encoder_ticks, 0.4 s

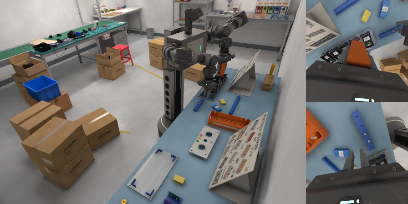R joints 111 34 -115 122 -70 7 87, 448 -237 108, 0 0 -100, -100 3 0, 18. L joints 123 -4 -100 100 -72 30 172, 427 -37 245, 1 0 -100, -40 -92 0, 42. Torso joints 680. Base. Camera 1129 -1324 931, -64 52 -57, 66 75 -6
3307,2434,736,3440,1253,2132,3042,18,3450,2006,911,3184,1233,2391,4003,42,680,0,0,2048

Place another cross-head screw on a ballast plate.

3306,2430,737,3438,1253,2133,3044,18,3450,2010,911,3186,1233,2391,4002,32,680,1,0,1960
